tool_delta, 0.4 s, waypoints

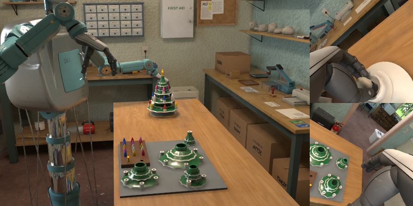R -202 206 1145, 0 100 0, 97 0 -26, 96, tips 15 -12 123, 21 106 124, 4 106 125. L 46 538 2133, -1 100 0, -95 -1 -31, 24, tips 16 -26 124, 23 -65 124, 6 -66 125. Base. Camera 619, 0 28 96, 100 2 0

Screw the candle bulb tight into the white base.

R500500500 L499499500500502405502t499499501i500497501m500498501 B500500500
